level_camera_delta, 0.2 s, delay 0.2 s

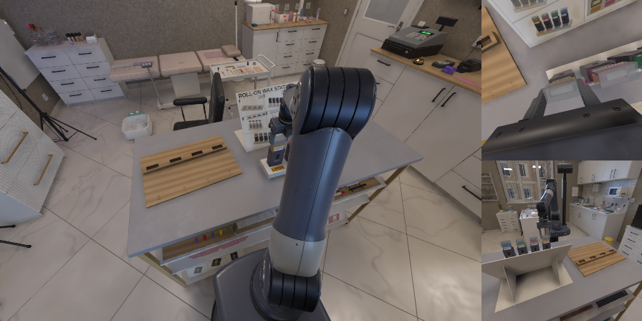R 162 512 587, -6 98 19, 95 0 30, 59. Base. Head -18 48. Camera 1575, 0 74 67, 100 0 0

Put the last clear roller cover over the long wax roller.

R500502500497500500490 B500500500
